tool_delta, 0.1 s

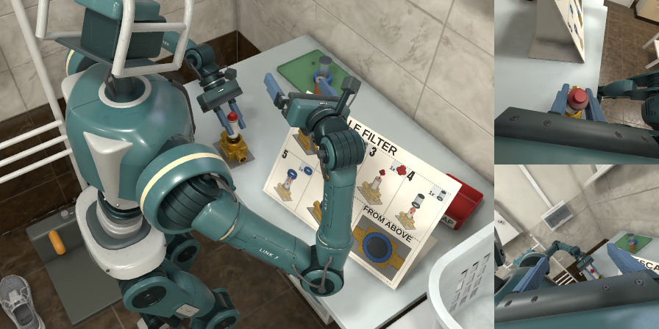R 100 686 794, -30 12 95, 91 33 25, 110. L -26 1026 1005, 45 68 -58, -80 1 -61, 29. Base. Camera 1134, 0 76 65, 100 0 0

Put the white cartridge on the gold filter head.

R500500500 L499500501500500500491 B500500500
